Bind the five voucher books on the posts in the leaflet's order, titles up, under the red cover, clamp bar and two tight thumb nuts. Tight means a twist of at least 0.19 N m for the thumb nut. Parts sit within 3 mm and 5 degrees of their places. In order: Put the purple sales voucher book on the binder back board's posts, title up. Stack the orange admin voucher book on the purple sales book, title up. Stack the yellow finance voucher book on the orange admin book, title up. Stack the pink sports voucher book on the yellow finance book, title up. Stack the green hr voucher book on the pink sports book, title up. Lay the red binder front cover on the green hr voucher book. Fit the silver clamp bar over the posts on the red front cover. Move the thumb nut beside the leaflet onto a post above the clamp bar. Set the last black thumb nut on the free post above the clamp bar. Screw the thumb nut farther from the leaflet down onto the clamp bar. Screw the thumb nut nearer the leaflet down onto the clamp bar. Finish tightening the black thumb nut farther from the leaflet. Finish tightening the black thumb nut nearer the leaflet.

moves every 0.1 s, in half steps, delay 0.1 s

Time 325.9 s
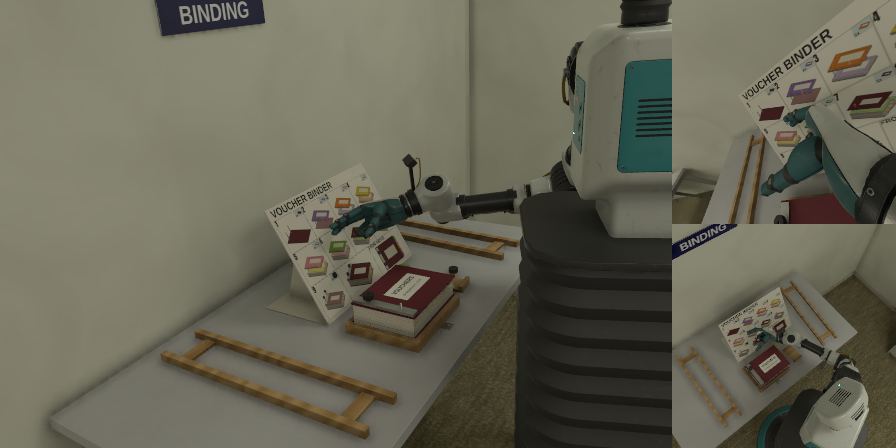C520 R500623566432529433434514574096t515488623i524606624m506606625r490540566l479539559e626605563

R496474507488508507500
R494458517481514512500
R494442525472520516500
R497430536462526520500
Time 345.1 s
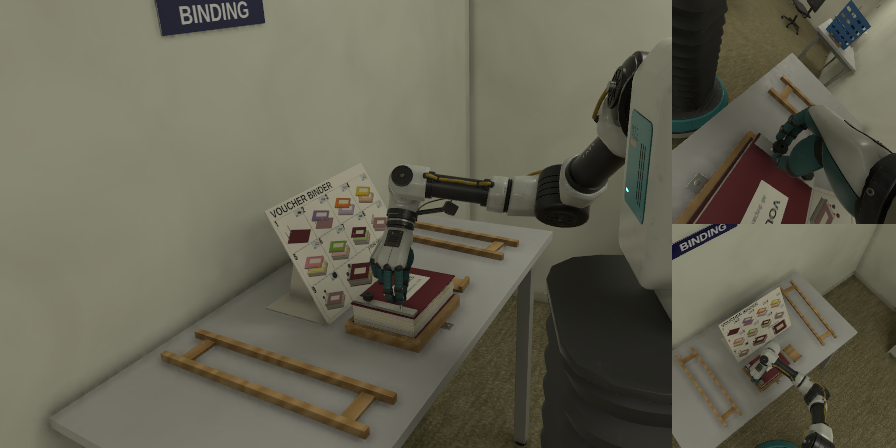C520 R523644524500600500455500411018t515530624i523563625m506563626r490543556l478542551e600591508

R500506498
R500506498
R500506498
R500504498
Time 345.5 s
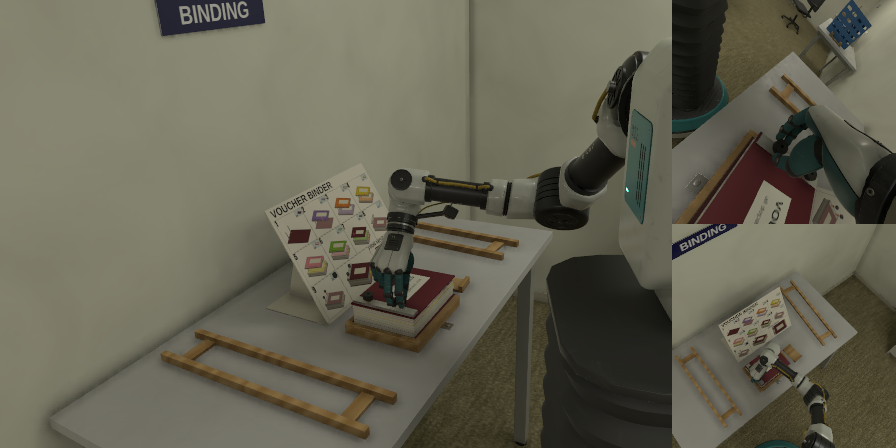C520 R523647524500600500455500411018t515530624i523563625m506563626r490543556l478542551e599592508

R502506499
R502504499
R500502498t501509498m500496498
Ri499494499m500495498
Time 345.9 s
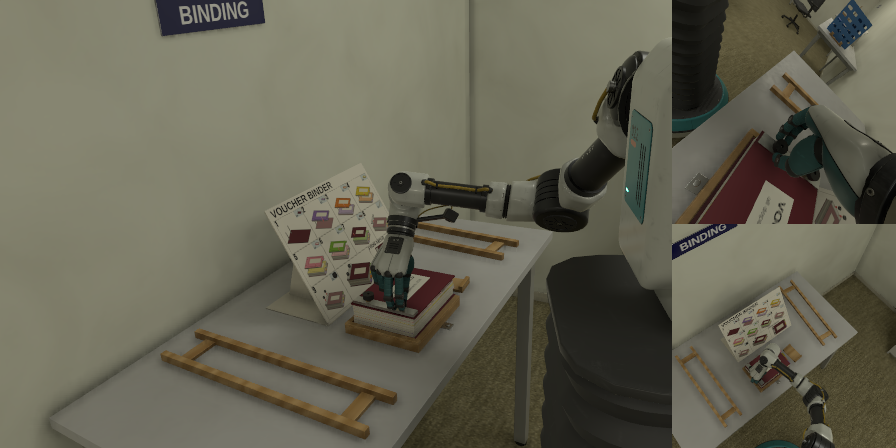C520 R523648524500600500455500411018t515530624i523564625m506563626r490543556l478542551e599593507

Rt501511497i499493498
Rm500495498
R502498499500502500500t501509497i499494498m500496498
R502498499500514500500t500503499i500498499m500498499
R502498499500530500500t500501500i500499500m500499500
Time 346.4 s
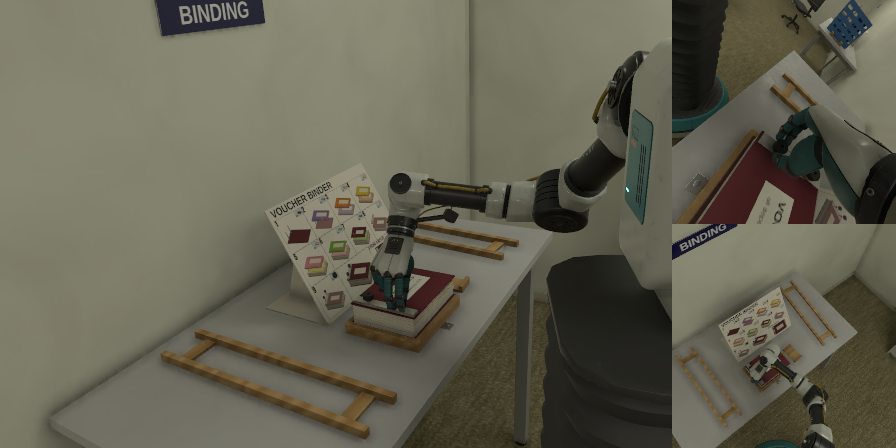C520 R523648524500600500455500411018t515530624i523564625m506563625r490543556l478542551e599593507

R502498500502558500500t501503500r500497510l501497508
R502500500502582500500t502509498i500496499m500496498r500498508l501498507
R502498499500592500500t502514496i499492498m500493497r500499503l501499503
R503498497500588500500t502511497r500500497l501500498
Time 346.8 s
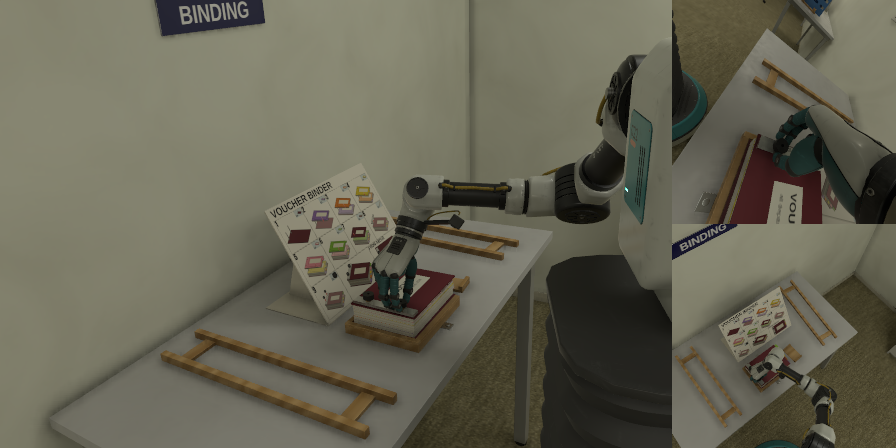C520 R523649524501600501425501433018t515531624i524565626m506564625r490540563l479539557e611590509

R501498496500582502500t501509498i499493498m500494498r500500497l501500498
R501498496501582502500t502508498i499494498r500500497l500500498
R501496494501584502500t502507498m500495498r500500497l500500498
R501496494502584500500t502506499i499496499m500496499l500500498
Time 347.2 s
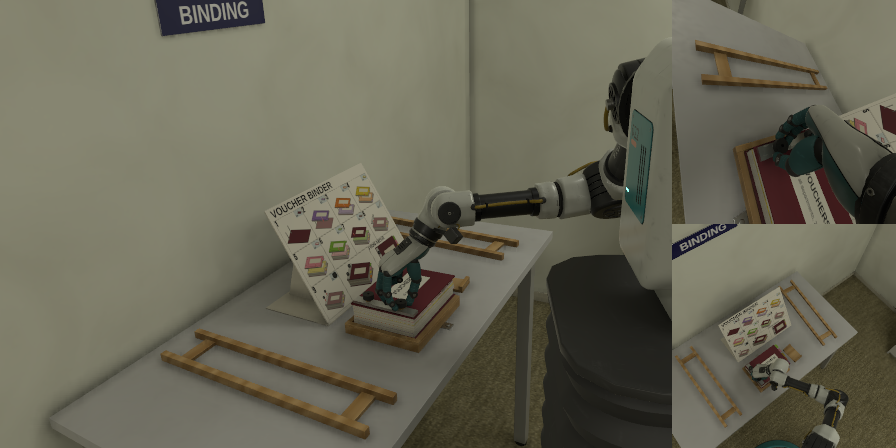C520 R524649524500600500401500488017t515532624i524564625m506563625r490541561l479539555e624590507

R499498496500592500500i499495499r500501498l500501498
R499498496500600500500
R499498496502610500500t502505499i499496499l500501499
R499498496502616499500t501504499m500497499r499501500l500501500
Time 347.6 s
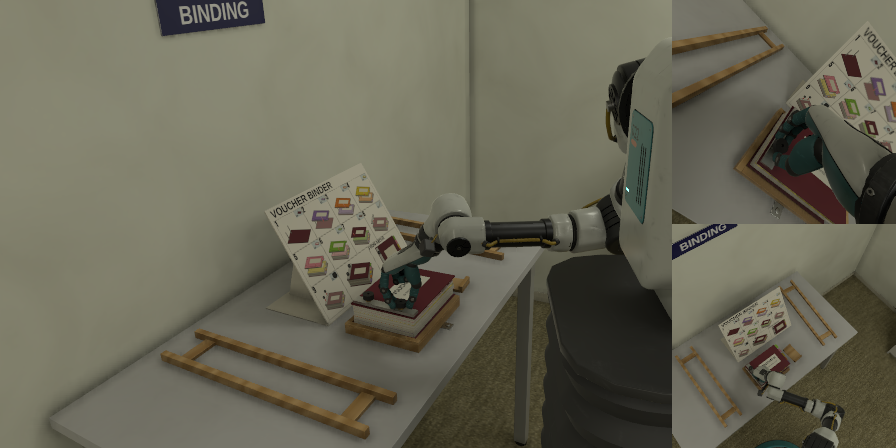C520 R524648524500600499413500550018t515531624i524564626m506563626r490541558l479540552e623603492

R497498495500618498500t501503499i499497499m500498499r500501501l500500501
R497498495500616498500t501502499r500500502l500500502
R497498495500618498500i499498499r500499503l501499503
R497496497500618498500t501504499i499497499l500500502
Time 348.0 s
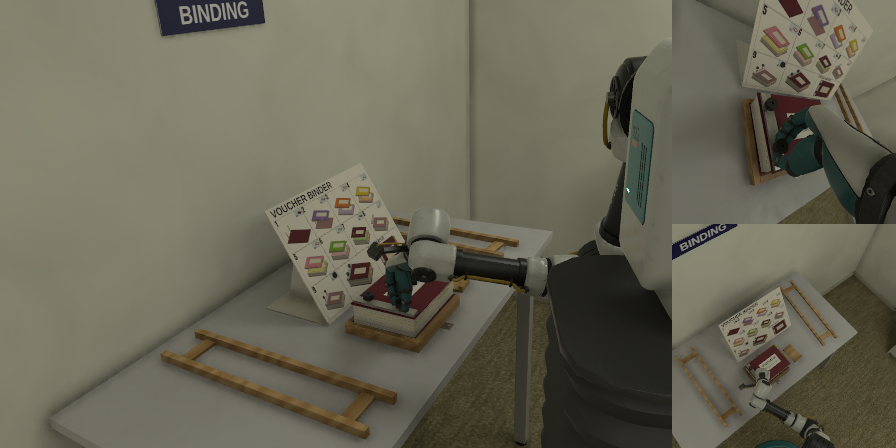C520 R524649524499600499477500597019t515530624i524564625m506563625r490542559l478541553e604615471

R497496497500606498500t500502500i500499500m500499500r500501500l501500500
R497496497500592498500t500500501i500501500m500501500r500501498l500500498
R499496496500544498500t501498500i500503500m500503500
R501496496500482498500t501496500i500505500m500504500
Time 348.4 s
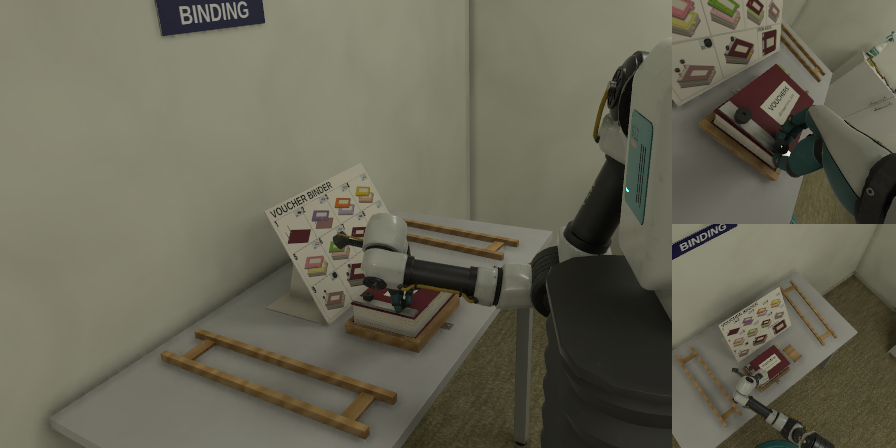C520 R523649524499600500549500587020t514529625i524564625m506564626r490542560l479540554e583613467

R503496497500430498500t500495499i500505500m500505499r500499502l500500502
R505496497500400500500i500503500m500504500r500498503l500499504
R505496497500386500500t500498500m500502500r500498504
R502496499500382500500r500499503l501499504
